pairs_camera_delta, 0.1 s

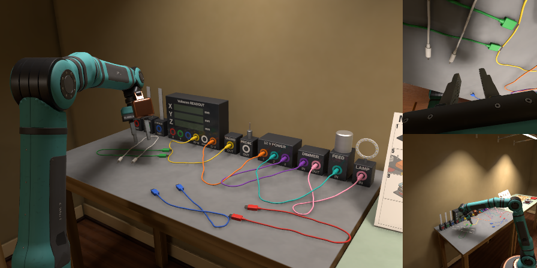R -218 15 1379, 20 98 -7, 92 -17 34, 38. Camera 561, -3 -94 -34

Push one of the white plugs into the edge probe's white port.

position x=-33 y=+12 z=+10 rotation rx=+0.5 ry=+8.6 rz=+4.2
